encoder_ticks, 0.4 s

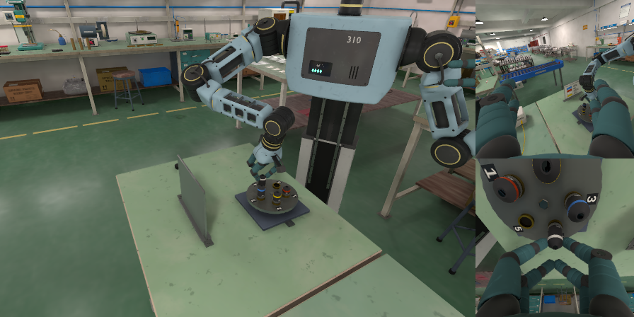R joints 58 38 -92 119 -112 101 -58, 278 -143 101, -21 -27 -94, 79 -61 0, 18, tips 18 -16 130, 19 18 131, -19 5 127, -19 -7 127. L joints -1 22 61 135 -57 99 -128, 310 291 476, 49 -87 -7, -87 -48 -16, 112, tips 19 66 131, 19 -66 131, -19 -66 131, -19 66 131. Torso joints 794. Base. Camera 975 134 596, -76 -40 -51, -47 88 2
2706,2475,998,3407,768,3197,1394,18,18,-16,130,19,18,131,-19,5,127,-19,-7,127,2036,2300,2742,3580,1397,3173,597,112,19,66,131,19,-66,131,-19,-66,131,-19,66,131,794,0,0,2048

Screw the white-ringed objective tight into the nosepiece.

2595,2589,1140,3417,855,3062,1925,3,18,-7,127,19,0,124,-19,0,125,-19,-2,125,2035,2299,2744,3581,1399,3174,598,112,19,66,131,19,-66,131,-19,-66,131,-19,66,131,794,0,0,2048
